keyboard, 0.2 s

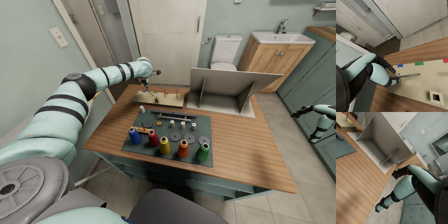R 424 325 207, 0 100 0, 21 0 98, 81, tips 13 -10 103, 18 89 104, 3 90 105. L -167 433 621, 0 100 0, 48 0 -88, 7, tips 13 -25 105, 13 -53 105, 5 -37 63. Base. Camera 558, -4 74 67, 100 5 0

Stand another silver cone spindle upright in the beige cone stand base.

L> a1 f7 s1
